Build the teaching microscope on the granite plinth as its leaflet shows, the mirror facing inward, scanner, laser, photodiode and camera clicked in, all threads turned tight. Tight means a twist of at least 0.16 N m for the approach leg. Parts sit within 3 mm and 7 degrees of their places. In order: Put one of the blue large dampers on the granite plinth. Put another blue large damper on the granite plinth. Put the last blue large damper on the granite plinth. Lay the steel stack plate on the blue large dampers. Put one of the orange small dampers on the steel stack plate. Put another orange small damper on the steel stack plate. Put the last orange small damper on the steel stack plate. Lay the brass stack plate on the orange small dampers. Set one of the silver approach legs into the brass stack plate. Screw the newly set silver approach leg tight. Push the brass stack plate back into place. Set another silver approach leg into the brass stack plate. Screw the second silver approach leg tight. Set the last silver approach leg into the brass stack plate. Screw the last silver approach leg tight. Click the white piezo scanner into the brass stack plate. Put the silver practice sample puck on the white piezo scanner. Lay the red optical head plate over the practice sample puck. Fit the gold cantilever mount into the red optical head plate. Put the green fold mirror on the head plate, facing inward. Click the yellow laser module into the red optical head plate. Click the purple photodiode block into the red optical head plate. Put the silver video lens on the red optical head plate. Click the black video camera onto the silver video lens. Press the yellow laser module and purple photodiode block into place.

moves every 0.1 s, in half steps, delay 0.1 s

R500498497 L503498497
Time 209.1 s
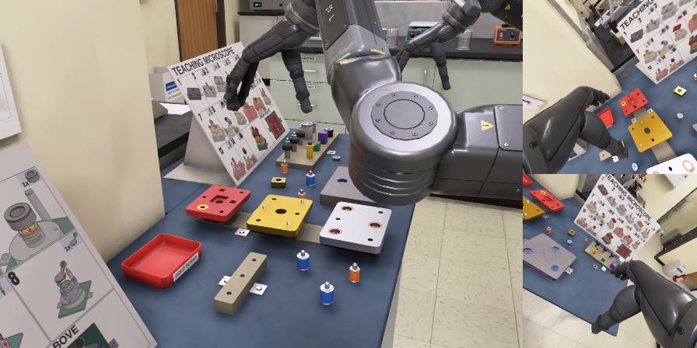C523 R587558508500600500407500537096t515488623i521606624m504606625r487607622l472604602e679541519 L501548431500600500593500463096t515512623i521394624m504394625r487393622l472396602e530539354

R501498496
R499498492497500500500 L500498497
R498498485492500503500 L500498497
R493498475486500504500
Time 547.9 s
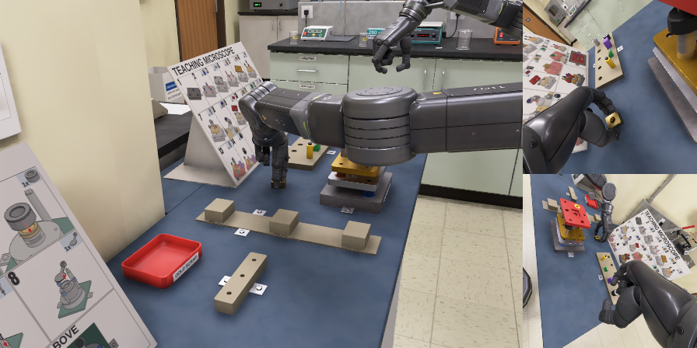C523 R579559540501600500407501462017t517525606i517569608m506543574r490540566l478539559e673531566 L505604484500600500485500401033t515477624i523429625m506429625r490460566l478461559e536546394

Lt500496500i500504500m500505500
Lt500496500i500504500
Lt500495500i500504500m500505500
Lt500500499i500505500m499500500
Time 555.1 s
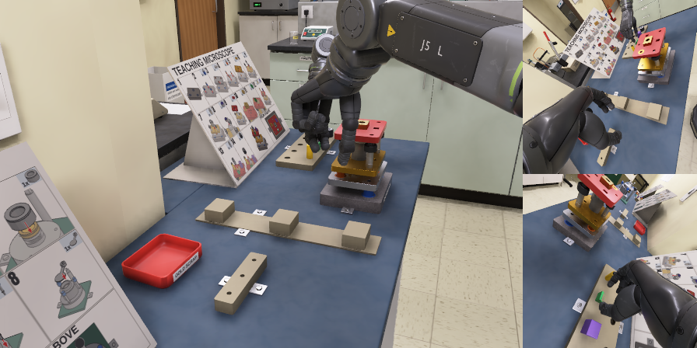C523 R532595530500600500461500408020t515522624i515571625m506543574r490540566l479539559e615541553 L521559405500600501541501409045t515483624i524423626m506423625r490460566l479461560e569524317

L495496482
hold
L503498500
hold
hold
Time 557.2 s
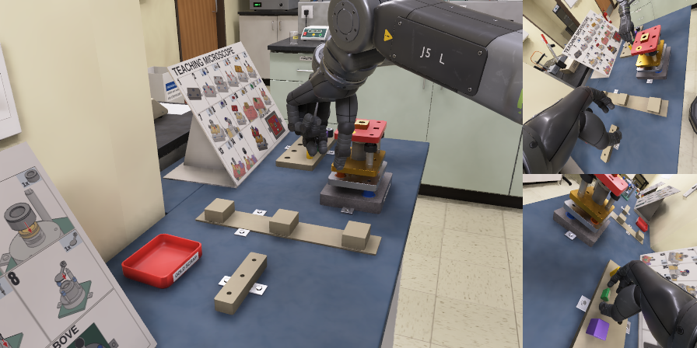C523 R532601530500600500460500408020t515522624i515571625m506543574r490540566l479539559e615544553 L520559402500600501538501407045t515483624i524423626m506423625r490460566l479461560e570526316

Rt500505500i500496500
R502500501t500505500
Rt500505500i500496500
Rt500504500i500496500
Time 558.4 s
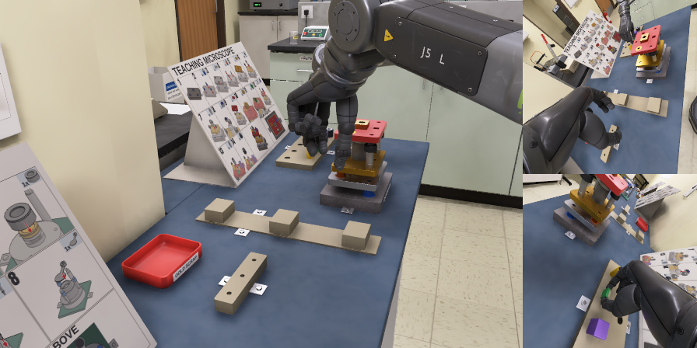C523 R532601530500600500460500408007t515531624i515563625m507543572r490540564l479539558e615545553 L520559402500600501538500407045t515483624i524423626m506423625r490460566l479461560e570526316

R504444495m500500497r500500497l500500497e500470503
R506426490m500500497r500500497e505460504
R510410477m500500497r500500497e509456505
R516406461m500500497r500501497l500501498e510458506
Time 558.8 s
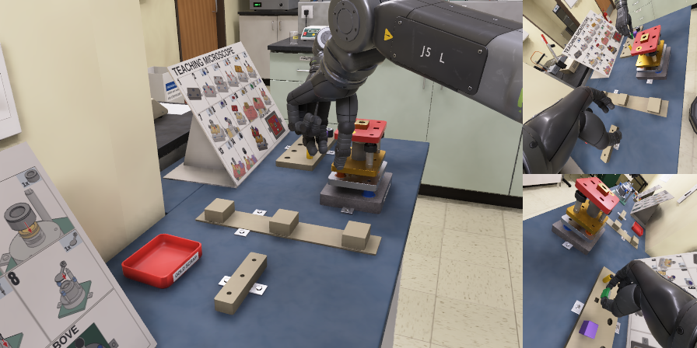C523 R533588529500600500460500408006t515532624i515562625m507544569r490540561l479539555e616539554 L520559402500600501538501407045t515483624i524423626m506423625r490460566l479461560e570526316

R523410443500498500500e513460506
R528424429m500500497e514464505
R531436419m500501498r499501499l500501499e511464502
R535448411
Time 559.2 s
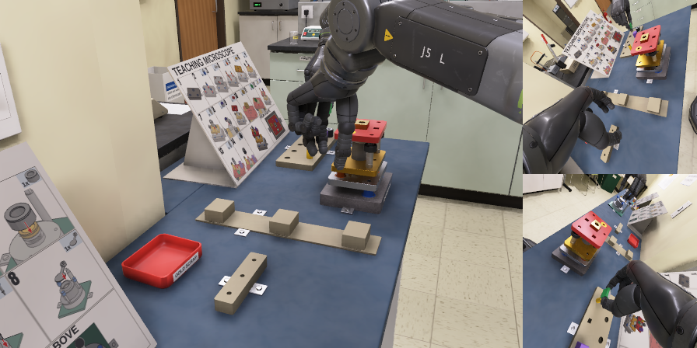C523 R537571515500600501461500408006t515532624i515562625m507544566r490541558l479540553e619530555 L520559402500600501538501407045t515483624i524423626m506423625r490460566l479461560e570526316

R538460405
R537468403498498499500
R536472401e492474491
R537474400e489470488
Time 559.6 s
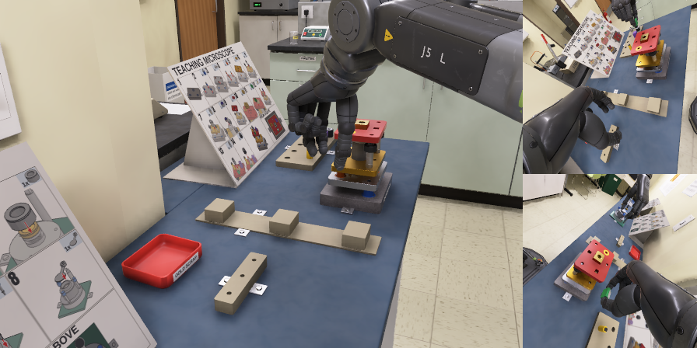C523 R545563495500600501461501408007t515532624i515562625m507545565r490541558l478541552e619525555 L520559402500600501538500407045t515483624i524423626m506423625r490460566l479461560e570526316

R539478401499498502500e486474485
R538484408e480474480
R530496426
R522512447
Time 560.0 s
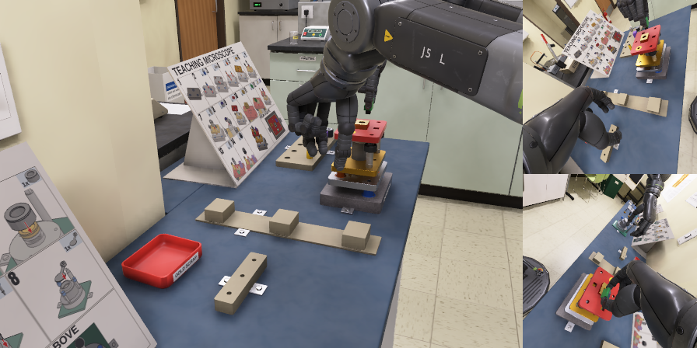C523 R553559475500600501462500407007t515532624i515562625m507545565r490541558l478541552e616518551 L520559402500600501538501407045t515483624i524423626m506423625r490460566l479461560e570526316

R512520474
R506518490
R504512498
hold
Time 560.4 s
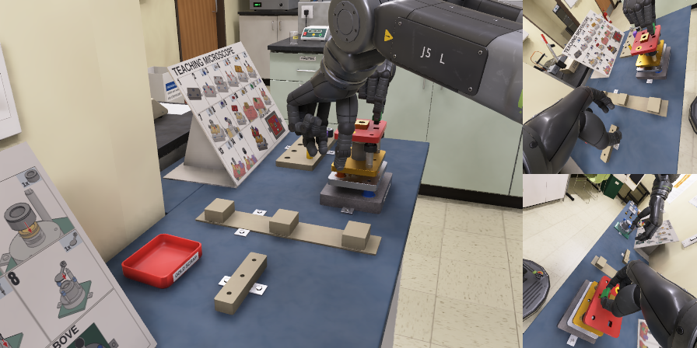C523 R555563469500600500462500408007t515532624i515562625m507545565r490541558l478541552e614518550 L520559402500600501538500407045t515483624i524423626m506423625r490460566l479461560e570526316

hold
hold
R502500501500496500500
R500504503500492500500
R502506501
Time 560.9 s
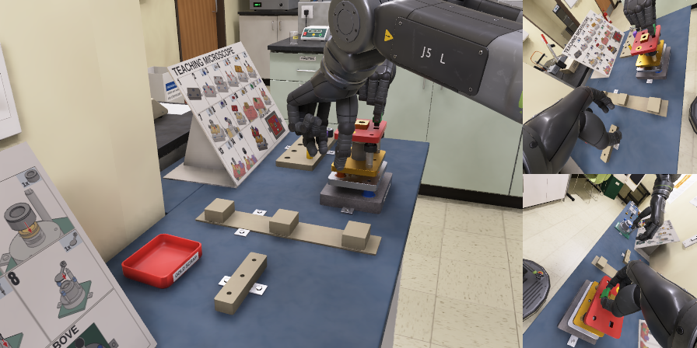C523 R555564469500600500463500407007t515532624i515562625m507545565r490541558l478541552e614519550 L520559402500600501538501407045t515483624i524423626m506423625r490460566l479461560e570526316

R502506501
R502506501
R502506501
R504508501
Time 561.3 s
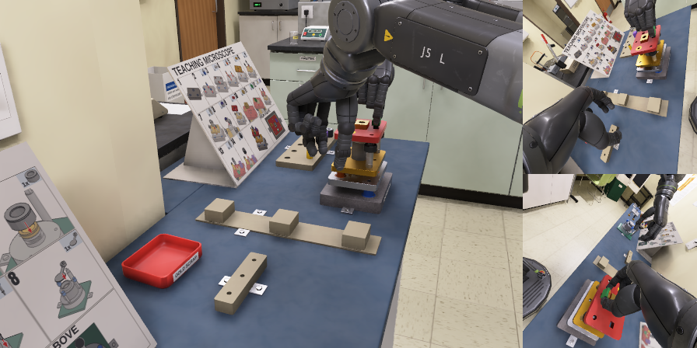C523 R554565469500600500465500406007t515532624i515562625m507545565r490541558l478541552e613520549 L520559402500600501538501407045t515483624i524423626m506423625r490460566l479461560e570526316

R504510501 L502498501
R502506501
hold
hold
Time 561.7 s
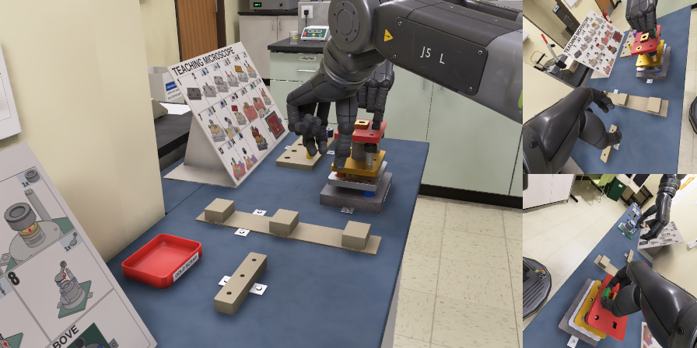C523 R554567469500600500465500406007t515532624i515562625m507545565r490541558l478541552e613521550 L520559402500600501538501407045t515483624i524423626m506423625r490460566l479461560e570526316

hold
Lt500501500i500498500m500501500
Lt500507501i498491501m499509497
Lt500517501i495481501m498525480
Lt500524500i495476499m499532460
Lt500523498i494480497m501522459
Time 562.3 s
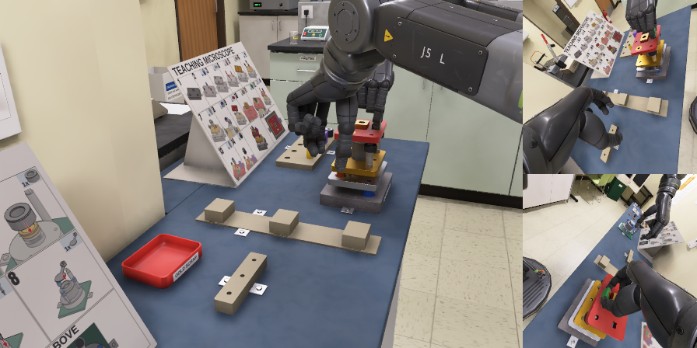C523 R554567469500600500465500406007t516532624i515562625m507545565r490541558l478541552e613521550 L520559402500600501538501407051t515490625i522414627m505434620r490460566l479461560e570526316

Li495489497m501508470
Lm501501487
Lm500501494
hold
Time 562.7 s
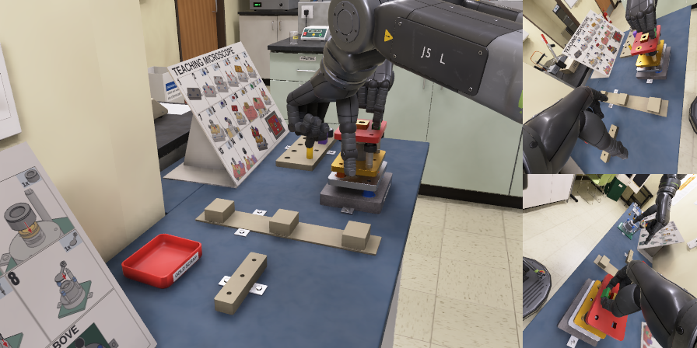C523 R554567469500600500465500406007t516532624i515562625m507545565r490541558l478541552e613521550 L520559402500600501538501407072t515512623i515394624m506456577r490460566l479461560e570526316

R503498503500498500500t500504499i501496499 L504498511t500490502i500505502
R503498503500496500500t500499500i500499500 L503500530498500499500t500484502i500511502
Ri500501500 L505502555500500497500t500485501i500511501
Rt500498500i500502500 L505502576t500489500i500512500e463464539
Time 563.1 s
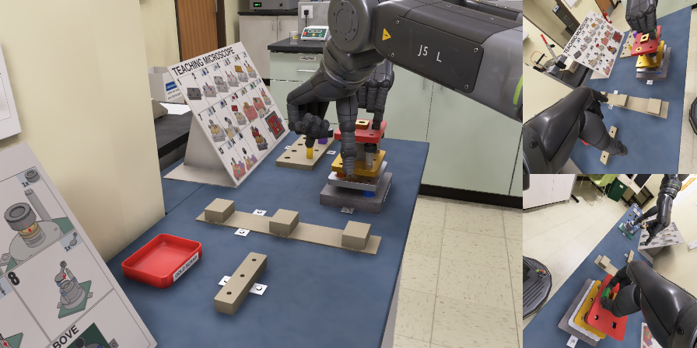C523 R554567469500600500467500406008t515531624i516563625m507545565r490541558l478541552e613522550 L520559404500600500538500407061t515504625i515399625m506457575r490460566l479461560e568524317

Rt500498500i500503500 L506504593503500497500t500491500i500510500e454456556
Rt500497500i500503500 L508504603503500497500t500488500i500512500e449458567
R503488503t500493500i500506500m500499503r500500502l500499502 L509506606501500496500t500488500i500512500e450462573
R505466504m500498504r501498503l501498503 L509504606503500497500t500490500i500511500e453462581
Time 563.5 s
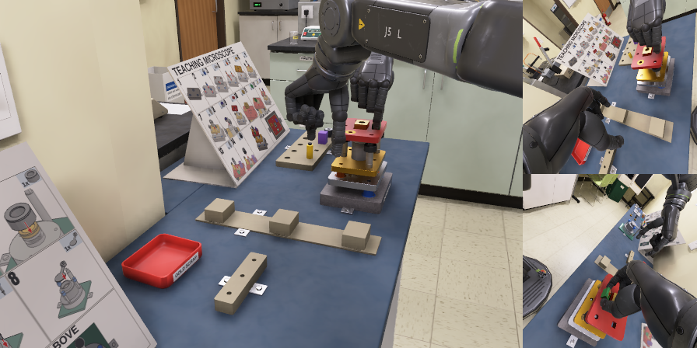C523 R554567469500600500467500406012t515529625i516566625m507545565r490541558l478541552e613522550 L521560423503600501538500407040t515490625i515414626m506457575r490460566l479461560e559516329

R510448522500508500500m500499507r500499506l501498503 L509504606503500497500t500491500i500512500
R520446550500520500500m499500506l501498503e550474525 L510504604503500497500t500502500i500501500
R529456576499528502500m499501505l500500502e573480538 L509504606504500495500t500497499i500506499m500500498r500500499l500500499
R537476591500530500500m500500502r500500502l500500502e587496544 L509504606t500499500i500503500m501500500r499500500l501500500
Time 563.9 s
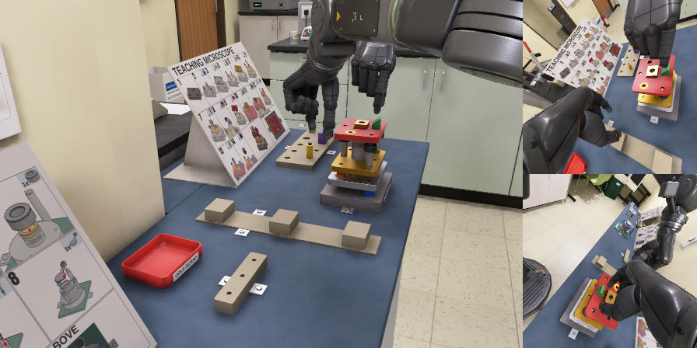C523 R556559474500600500461500408019t515523624i516571625m507543571r490540563l479539556e618518552 L522562445506600502537499407023t515480625i515427626m506457574r490460566l479461560e549509347

R538490597500532500500m500500502r500500502e594504542 L509504606503500497500t500495500i500505500
R536500598500534500500m500500501l501500502 L507506604503500497500t500499500i499500500m500500501r500500501l500500501
R535502597500534500500 L507506602503500497500t500495499i500505499m500500499r500500499l500500499
R536504595501534498500l500500501 L506508603503500497500t500498500i500501500m499500500r501500500l500499500e490500600
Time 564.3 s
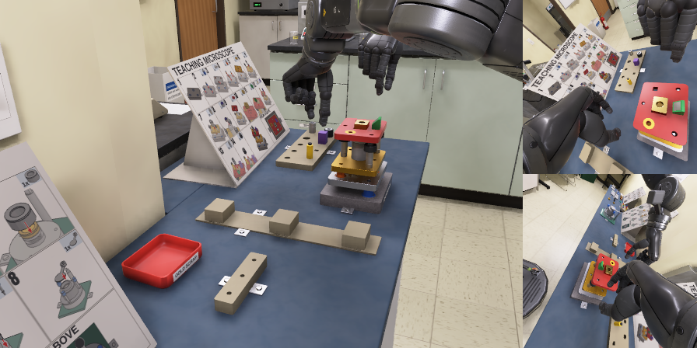C523 R563556495499600500440499420020t515522624i516571625m506543574r490540565l479539558e637518561 L523563468509600503537499407019t515478625i515430625m507457574r490460566l479461560e543506367

R536504595501532498500 L507510602503500497500t500496500i500504500l500500499
R536504595501532498500 L507514602503498497500t501493499i501506499m500500498r500500498l500500498
R536506595500534500500 L507524599504498495500t500501500i500499500m500499501r499500500l500500501
R535504594500534500500 L505532595t500502500e505534595
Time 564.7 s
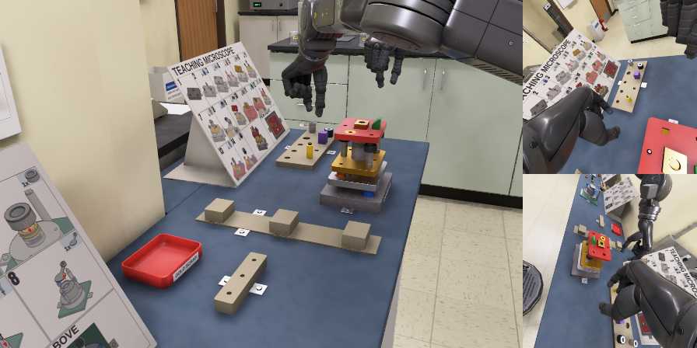C523 R571557516500600500422500437020t515522624i516571625m506543574r490540566l478539559e656524565 L525566491513599504538499407013t515474624i515433625m506457573r491460566l478461559e541509389

R531504586501530498500 L504546586503500497500i499496501e509540593
R528502572503526500500 L505558576503500497500r500500501e511550581
R521500552503520500500 L502568558e510552567
R514498536501514498500 L501568538503500500500
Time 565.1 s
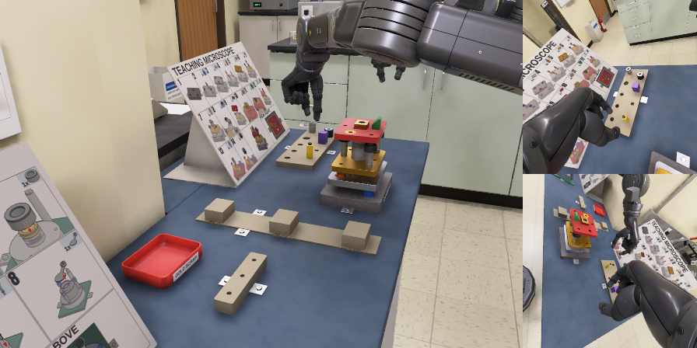C523 R577559535500600499410500456020t515522624i516571625m506543574r490540566l478539559e671529566 L526576511516599505538499407017t515475624i515430626m506456574r490460566l478461560e542518409

R508498521 L498556517
L499542504
R501498498502500501500 L500524500
hold
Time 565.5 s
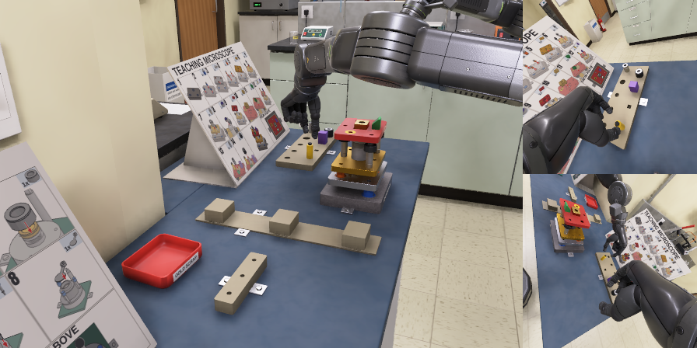C523 R579559541500600500407500462020t515522624i516571625m506543574r490540566l478539559e674530565 L526588517516598506538500407017t515475624i515430626m506456575r490460566l478461560e543526415

hold
hold
L501498496
hold
R500496494
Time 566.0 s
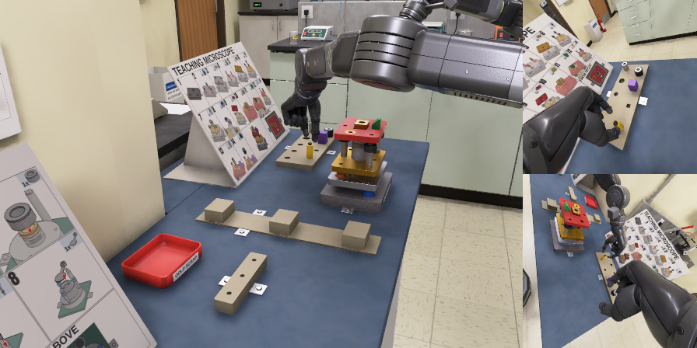C523 R579559541500600500407500462020t515522624i516571625m506543574r490540566l478539559e674530565 L526590517516598506538500407017t515475624i515430626m506456575r490460566l478461560e543527415

R501496493
hold
hold
hold
L500508497
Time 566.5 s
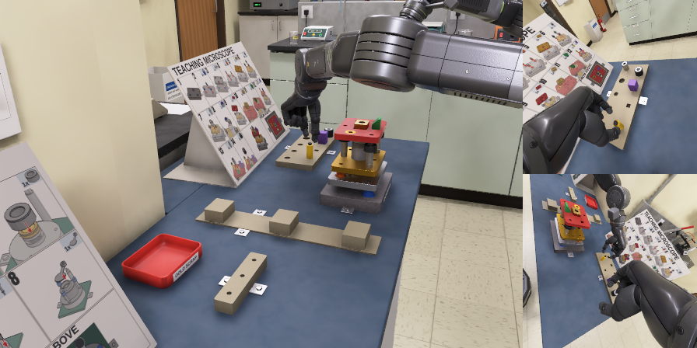C523 R579559540500600500407500462020t515522624i516571625m506543574r490540566l478539559e674530565 L526590517516598506538500407017t515475624i515430626m506456575r490460566l478461560e543527415

L501520496
R500498497 L501530496
L500532497
L501528498
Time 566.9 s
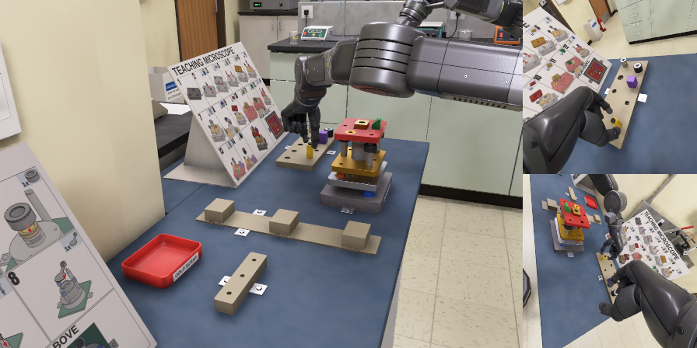C523 R579559540500600500407500462020t515522624i516571625m506543574r490540566l478539559e674530565 L526595516516598506538500407017t515475624i515430626m506456575r490460566l478461560e543529415

L501518498e503504508
L501508496e502498507
Le500500503
hold
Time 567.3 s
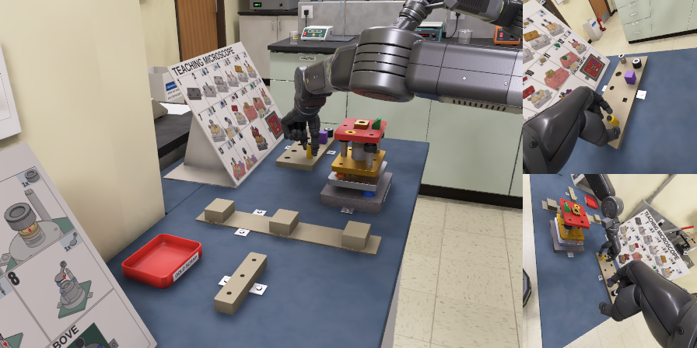C523 R579559540500600500407500462020t515522624i516571625m506543574r490540566l478539559e674530565 L526599516516598506538500407017t515475624i515430626m506456575r490460566l478461560e543531416

hold
L501498498
hold
Lt500495500i500506500
hold
L500500497i500506500
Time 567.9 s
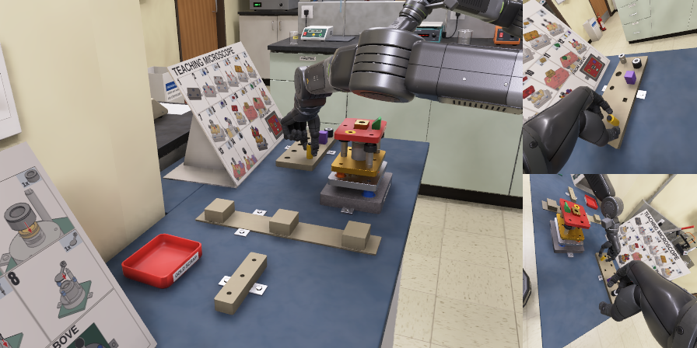C523 R579559540500600500407500462020t515522624i516571625m506543574r490540566l478539559e674530565 L526599516516598506538500407014t515473624i515433626m506456575r490460566l478461560e543531416

Lt500496500i501507500
Lt500497500i501506500
Lt500497500i501507500
Lt500496500i501507500
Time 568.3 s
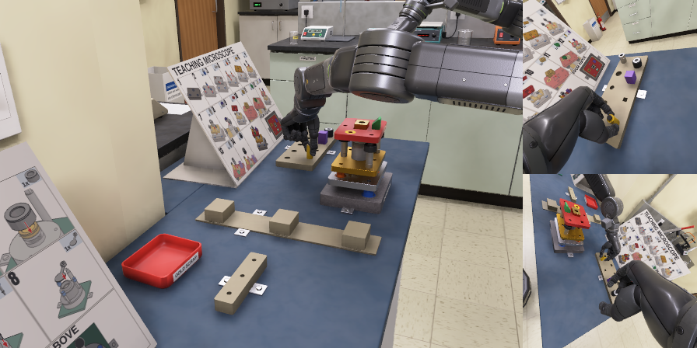C523 R579559540500600500407500462020t515522624i516571625m506543574r490540566l478539559e674530565 L526599516516598507538500407006t515469624i516440626m506456575r490460566l478461560e543532416

Lt500498499i500504498m500500499l501500499
L503498497t500493498i501508497m500500498r500500498l501500498
Lt501489496i502511495m500500497r500500497l501500497
L503490497t501488496m500500497
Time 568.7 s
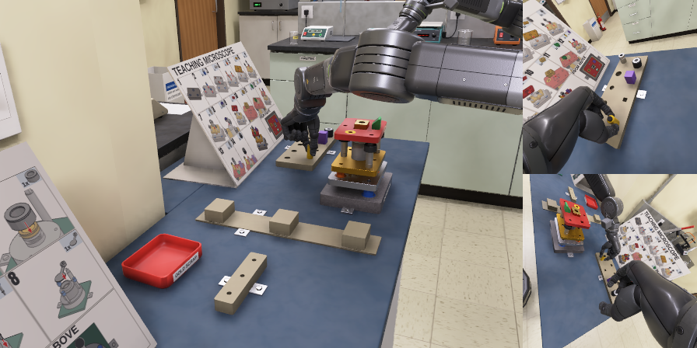C523 R579559540500600500407500462020t515522624i516571625m506543574r490540566l478539559e674530565 L526599516516598507538500407005t515469624i516442626m506456573r490460565l479461559e543532416

L501476496t501488497i502512496m500500497r500500497l501500497
L501454496m500500497r500500497
L502434491m500500497l500500498
L506416478m500500497r500500497l500500498
